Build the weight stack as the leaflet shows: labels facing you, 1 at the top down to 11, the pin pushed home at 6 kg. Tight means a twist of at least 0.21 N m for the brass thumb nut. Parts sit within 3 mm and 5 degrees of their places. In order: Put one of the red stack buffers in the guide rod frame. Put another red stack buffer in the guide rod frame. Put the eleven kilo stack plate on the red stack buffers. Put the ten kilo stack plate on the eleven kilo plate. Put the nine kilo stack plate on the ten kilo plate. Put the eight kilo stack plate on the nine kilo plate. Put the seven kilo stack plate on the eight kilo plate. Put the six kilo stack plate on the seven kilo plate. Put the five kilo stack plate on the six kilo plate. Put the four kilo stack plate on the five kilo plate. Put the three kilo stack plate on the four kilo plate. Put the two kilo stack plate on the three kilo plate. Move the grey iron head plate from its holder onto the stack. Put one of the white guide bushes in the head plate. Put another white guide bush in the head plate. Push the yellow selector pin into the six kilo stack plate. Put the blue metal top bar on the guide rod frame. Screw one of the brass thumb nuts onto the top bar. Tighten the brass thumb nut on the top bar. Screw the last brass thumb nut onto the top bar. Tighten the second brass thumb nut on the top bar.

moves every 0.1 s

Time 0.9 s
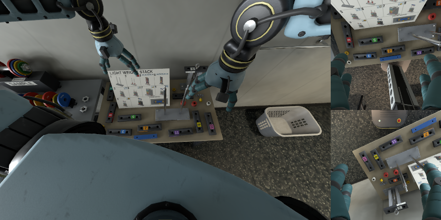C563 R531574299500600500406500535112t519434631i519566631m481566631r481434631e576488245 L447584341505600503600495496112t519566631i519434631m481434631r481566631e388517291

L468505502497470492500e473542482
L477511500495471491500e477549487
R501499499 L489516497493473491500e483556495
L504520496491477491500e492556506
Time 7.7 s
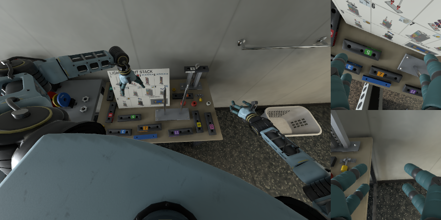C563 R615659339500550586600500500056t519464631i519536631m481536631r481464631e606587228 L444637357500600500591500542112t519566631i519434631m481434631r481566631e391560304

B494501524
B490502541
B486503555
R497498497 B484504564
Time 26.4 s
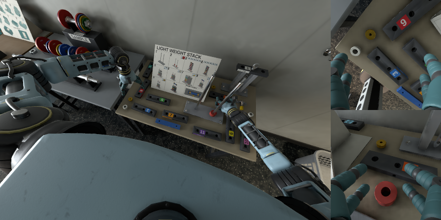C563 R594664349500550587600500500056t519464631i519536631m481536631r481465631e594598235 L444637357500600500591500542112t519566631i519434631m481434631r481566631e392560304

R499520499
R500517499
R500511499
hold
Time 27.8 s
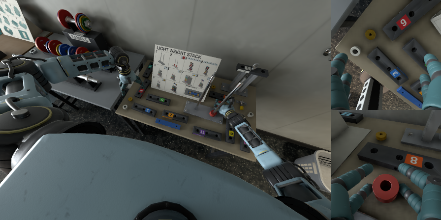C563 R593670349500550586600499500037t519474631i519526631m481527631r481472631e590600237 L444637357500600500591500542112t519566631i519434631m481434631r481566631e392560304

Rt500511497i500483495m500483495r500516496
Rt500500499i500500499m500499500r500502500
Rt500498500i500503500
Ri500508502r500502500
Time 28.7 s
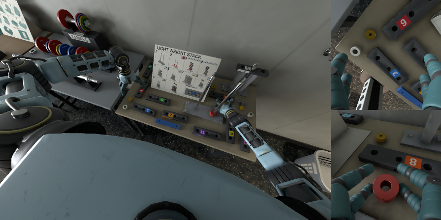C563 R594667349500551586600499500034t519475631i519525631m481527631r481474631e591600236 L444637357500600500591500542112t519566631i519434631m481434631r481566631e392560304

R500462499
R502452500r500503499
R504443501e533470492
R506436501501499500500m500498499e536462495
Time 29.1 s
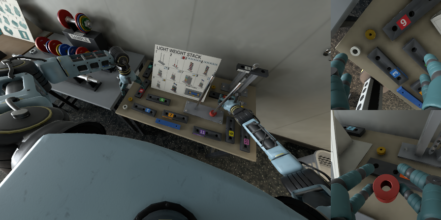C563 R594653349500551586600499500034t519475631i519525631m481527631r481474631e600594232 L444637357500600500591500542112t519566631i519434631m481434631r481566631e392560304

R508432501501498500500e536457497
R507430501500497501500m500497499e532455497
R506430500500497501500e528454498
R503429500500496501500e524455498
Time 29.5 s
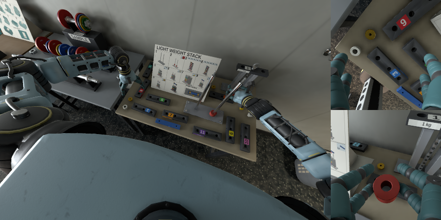C563 R596630350498550586600500502034t519475631i519525631m481527631r481474631e610579230 L444637357500600500591500542112t519566631i519434631m481434631r481566631e391560304

R500429499500496500500m500496499
R495429498500495500500
R490430497500495500500
R482432496500494501500m500496500
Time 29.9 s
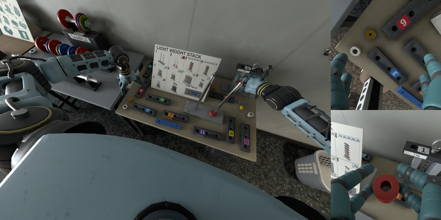C563 R595607350494550586600500507034t519475631i519525631m481526631r481474631e616566229 L444637357500600500591500542112t519566631i519434631m481434631r481566631e391560304

R475434495500494501500
R467438493500493501500m500496500e504479503
R461442491500493500500e503481505
R454449489500493500500
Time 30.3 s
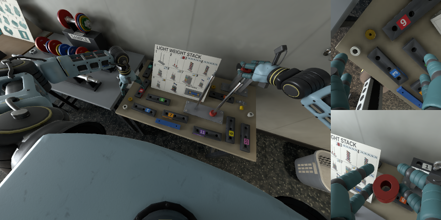C563 R586587348488551585599500514034t519475631i519525631m481526631r481474631e618559229 L444637357500600500591500542112t519566631i519434631m481434631r481566631e391560304

R448455487501492500500m500496499
R442463486501492501500
R440471485500492501500
R438481485500491501500m500496499
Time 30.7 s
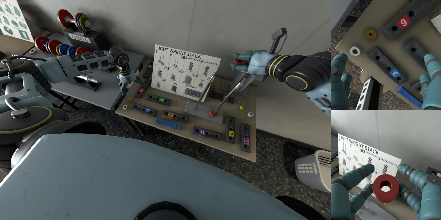C563 R568574344481550584598501522034t519475631i519525631m481526631r481474631e618557233 L444637357500600500591500542112t519566631i519434631m481434631r481566631e392560304

R441490485500490500500r500504499
R453500487500491500500e495503516
R468508490500492500500e497502509
R483514494500494501500
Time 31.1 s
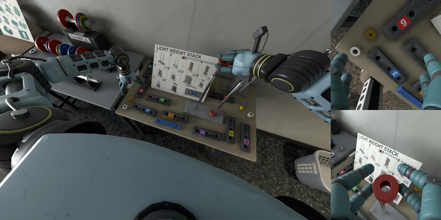C563 R551572340473550582595501531034t519475631i519525631m481526631r481474631e616558238 L444637357500600500591500542112t519566631i519434631m481434631r481566631e392560304

R493516497
R498513498
hold
hold
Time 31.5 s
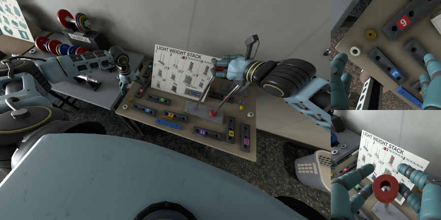C563 R549577339470550581594501534034t519475631i519525631m481526631r481474631e616559238 L444637357500600500591500542112t519566631i519434631m481434631r481566631e392560304

hold
Rm500495499r500505499
hold
R500501500499500499500
R499503502498500498500
R499508502498500498500
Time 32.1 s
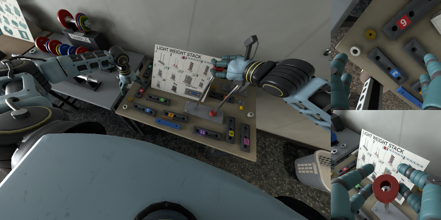C563 R549577340470551581594501534034t519475631i519525631m481526631r481474631e616559239 L444637357500600500591500542112t519566631i519434631m481434631r481566631e392560304

R499513501
R500517500
R500516499
R500515498
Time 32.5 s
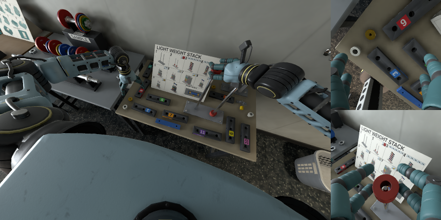C563 R548582340471553580594500534034t519475631i519525631m481526631r481474631e615561239 L444637357500600500591500542112t519566631i519434631m481434631r481566631e392560304

R500512498
R500509498
Rr500506499
hold
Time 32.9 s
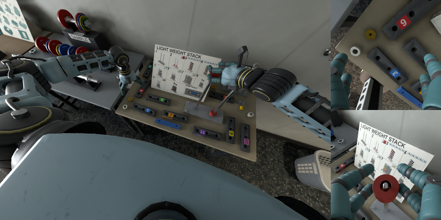C563 R548586340471552580594500534034t519475631i519525631m481526631r481474631e615563239 L444637357500600500591500542112t519566631i519434631m481434631r481566631e392560304

hold
hold
R501511499
R501525499
R500543499
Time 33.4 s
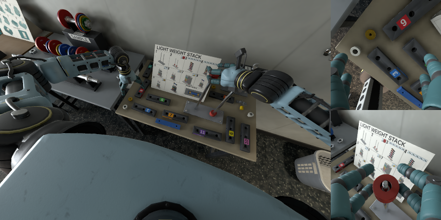C563 R548589340471552580594500534034t519475631i519525631m481526631r481474631e615564239 L444637357500600500591500542112t519566631i519434631m481434631r481566631e392560304

R500556499e494522496
R500564499e492525496
R500568498e490527496
R501569498
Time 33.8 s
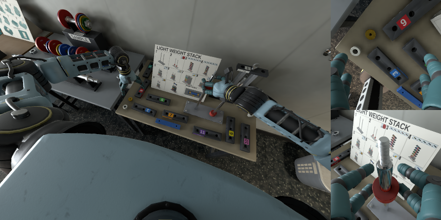C563 R548608341471552580594500534034t519475631i519525631m481526631r481474631e612572237 L444637357500600500591500542112t519566631i519434631m481434631r481566631e392560304

R500570498
R500569498
R500569498
R501569498e478532499
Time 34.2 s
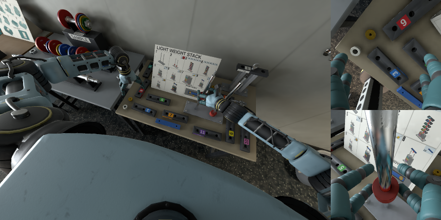C563 R548632341470552580594500535034t519475631i519525631m481525631r481474631e607583236 L444637357500600500591500542112t519566631i519434631m481434631r481566631e392560304

R500569498
R500568498
R500565499
R500554498r500507499
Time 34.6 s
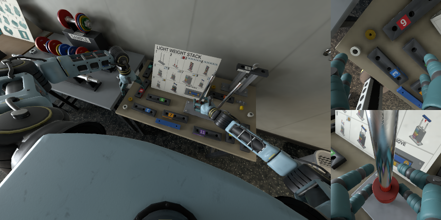C563 R548654341470552580594500535034t519475631i519525631m481525631r481474631e598594235 L444637357500600500591500542112t519566631i519434631m481434631r481566631e392560304

R500542498
R501529498
R501520498
R501511498
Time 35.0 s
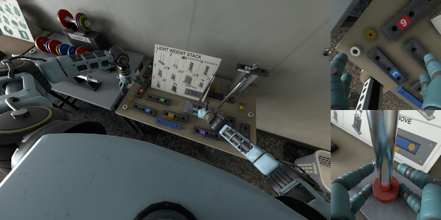C563 R548666340470552580594500535034t519475631i519525631m481526631r481474631e591600235 L444637357500600500591500542112t519566631i519434631m481434631r481566631e392560304

hold
R500501499r500506499
hold
hold
hold
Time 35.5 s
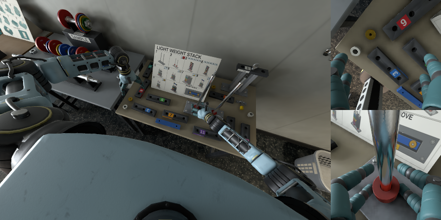C563 R548668340471552580594500535034t519475631i519525631m481526631r481475631e590601235 L444637357500600500591500542112t519566631i519434631m481434631r481566631e392560304

Rt500491500i500509500m500504500r500497499
Rt500489500i500511500m500508500r500493499
Rm500509500r500491499
Rm500509500r500491500
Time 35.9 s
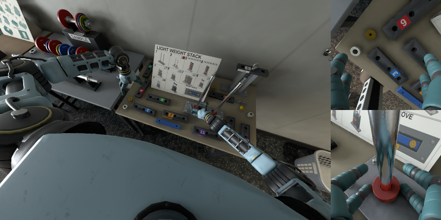C563 R548668340471552580594500534054t519465631i519535631m481532631r481468631e590601235 L444637357500600500591500542112t519566631i519434631m481434631r481566631e392560304

Rm500508499
Rm500507499
Rm500505500
Rm500500501
Rm500498500
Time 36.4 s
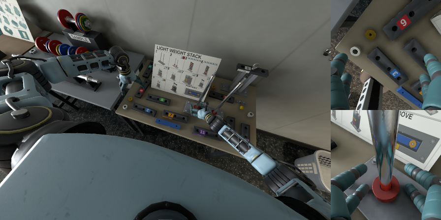C563 R548668340471552580594500534056t519464631i519536631m481539631r481464631e590601235 L444637357500600500591500542112t519566631i519434631m481434631r481566631e392560304

Rm500497500
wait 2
R503494492
R506489484
R509484476
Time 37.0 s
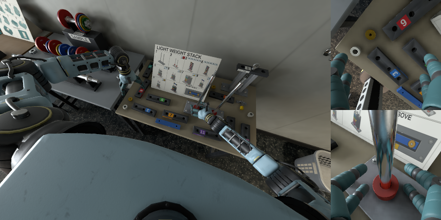C563 R549666338471553580594500534056t519464631i519536631m481537631r481464631e592600233 L444637357500600500591500542112t519566631i519434631m481434631r481566631e392560304

R511482471500500500500
R510480468499499499500
R508478466497497498500e529475482
R498478462493493495500
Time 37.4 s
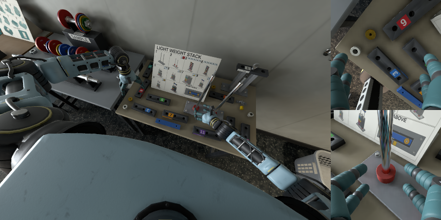C563 R552660329471554579594499535056t519464631i519536631m481537631r481464631e599596224 L444637357500600500591500542112t519566631i519434631m481434631r481566631e392560304

R489479458489489493500
R478484452483484488500
R474490448479479484500
R480498449476475481500
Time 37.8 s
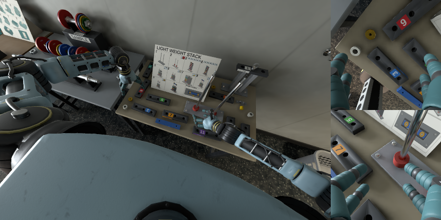C563 R547654314467569565587495549056t519464631i519536631m481537631r481464631e609583227 L444637357500600500591500542112t519566631i519434631m481434631r481566631e392560305

R492505452476473479500
R509511456476471476500
R524515459476469473500
R535516464477467470500
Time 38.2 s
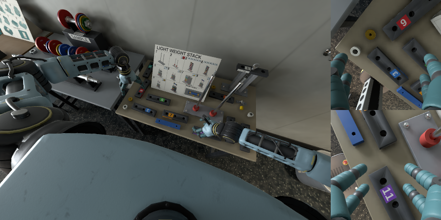C563 R547658299473590535566491575056t519464631i519536631m481537631r481464631e613572235 L444637357500600500591500542112t519566631i519434631m481434631r481566631e392560304

R540515471479467469500e497482530
R533510480483471472500
R523506489488478477500
R512502495493486485500
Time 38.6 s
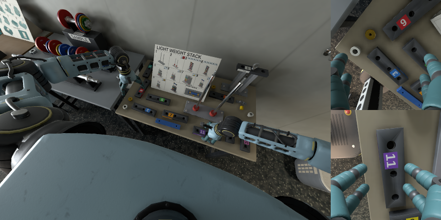C563 R558662290495599510535492593056t519464631i519536631m481537631r481464631e612568243 L444637357500600500591500542112t519566631i519434631m481434631r481566631e392560304

R505501499
hold
hold
hold
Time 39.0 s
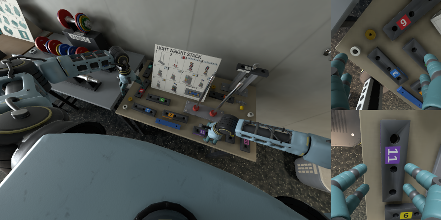C563 R560662290502600507528493596056t519464631i519536631m481537631r481464631e611568246 L444637357500600500591500542112t519566631i519434631m481434631r481566631e392560304

Rt500516500i500514500m500513500r500512500
Rt500519500r500512501
Ri500513500m500512500r500512501
Rt500508500i500510500m500509500r500512500
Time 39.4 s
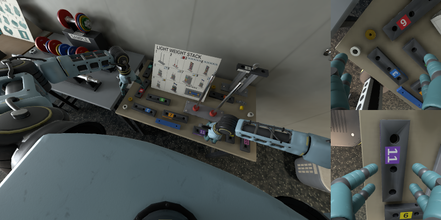C563 R560662290502600507528493596051t519482631i519549631m481548631r481475632e611568246 L444637357500600500591500542112t519566631i519434631m481434631r481566631e392560304

Ri500508500m500507500
Ri500507500m500507500
Ri500505500m500506500
Rr500502500
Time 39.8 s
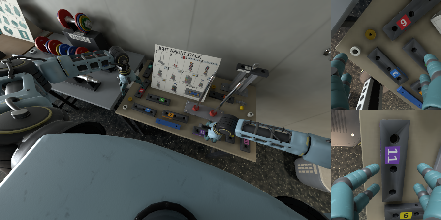C563 R560662290502600507528493596057t519483631i519556631m481556631r481482631e611568246 L444637357500600500591500542112t519566631i519434631m481434631r481566631e392560304

hold
hold
R499508498
R499516498
R498521497
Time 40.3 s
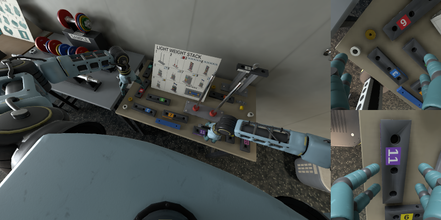C563 R560664290502600507528493596058t519483631i519557631m481557631r481483631e610569246 L444637357500600500591500542112t519566631i519434631m481434631r481566631e392560304

R499521498
R499520498
R500518499
R500512499
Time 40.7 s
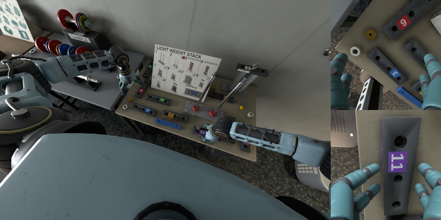C563 R559671290502600507528493596058t519483631i519557631m481557631r481483631e608572247 L444637357500600500591500542112t519566631i519434631m481434631r481566631e392560304

hold
hold
R500500499
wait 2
Rt500505500i500496500m500495500r500506500
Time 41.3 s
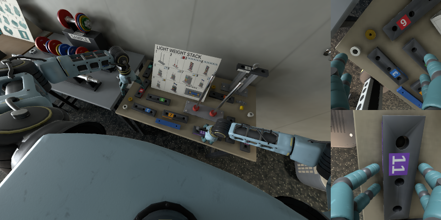C563 R559673290502600507528493596058t519483631i519557631m481557631r481483631e607573248 L444637357500600500591500542112t519566631i519434631m481434631r481566631e392560304

hold
Rt500505500i500496500m500495500
Rt500505500i500496500m500495500r500506500
Rt500505500i500496500m500499500r500506500
Rt500501500i500499500m500499500r500502499
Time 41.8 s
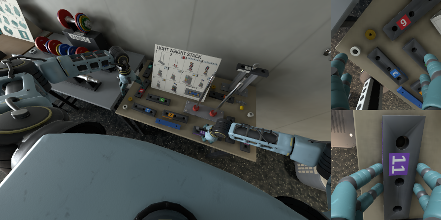C563 R559673290502600507528493596048t519490632i519553631m481553631r481490632e607573248 L444637357500600500591500542112t519566631i519434631m481434631r481566631e392560304

Rt500511494i500479501m500478501r500518490
Rt500522486i500457496m500456495r500533477
Rt500529480i500443488m500442487r500541465
hold
Rt500527482r500540467
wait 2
R500489499
R500478499e506487499
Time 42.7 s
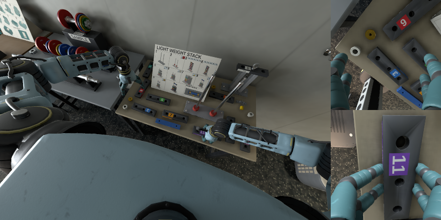C563 R559673290502600507528493596043t519492630i519551632m481550631r481491631e607573247 L444637357500600500591500542112t519566631i519434631m481434631r481566631e392560304

R500462500e510480497
R499451501e512475496
R498437503e512473494
R497429507e510471496
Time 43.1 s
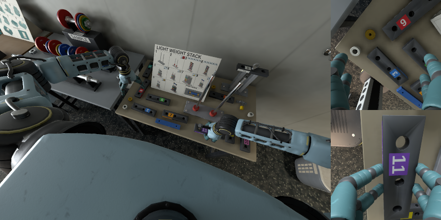C563 R559659290502600507529493596043t519492630i519551632m481550631r481491631e611566246 L444637356500600500591500542112t519566631i519434631m481434631r481566631e391560304

R495425511500501499500e508471499
R494425514e505471503
R494426516e502473506
R494427518501501500500e500470508
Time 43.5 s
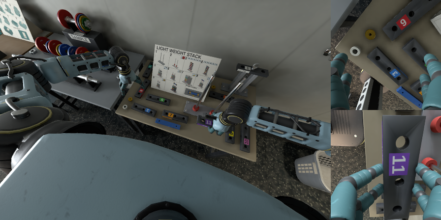C563 R557636294502600506530493595043t519492630i519551632m481550631r481491631e613557245 L444637356500600500591500542112t519566631i519434631m481434631r481566631e391560304

R493428521e498472512 Le501499501
R493429523e495471515
R493430525e492473517
R494430526e490474518
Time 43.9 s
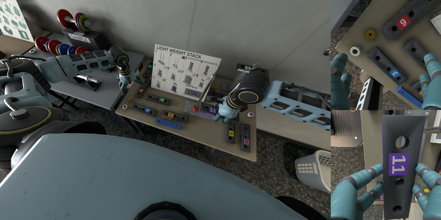C563 R555613302502600506530493595043t519492630i519551632m481550631r481491631e612548249 L444636356500600500591500542112t519566631i519434631m481434631r481566631e391560304

R495430529e488473519
R496431531501501499500e486472520
R498433533e483472521
R499436536t500526483i500446488m500445487e481475522
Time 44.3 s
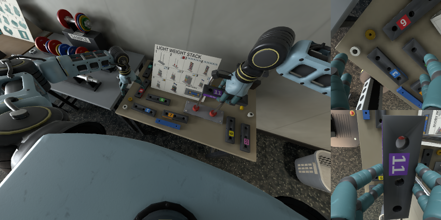C563 R554591312502600506531494595043t519492630i519551632m481550631r481491631e608539255 L444637356500600500591500542112t519566631i519434631m481434631r481566631e391560304

R503444537502501500500e481478520
R508455537502502500500e482483518
R512473531e487490513
R514490523502502499500e492497508
